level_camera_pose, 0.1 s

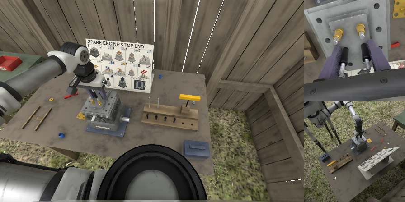R -246 482 377, 0 100 1, -99 0 16, 46. Base. Head 0 54. Camera 694, 0 81 59, 100 0 0
R438621344500600501401500516046 B500500500 E500500

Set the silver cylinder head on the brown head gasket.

R438621344501600500401501516062
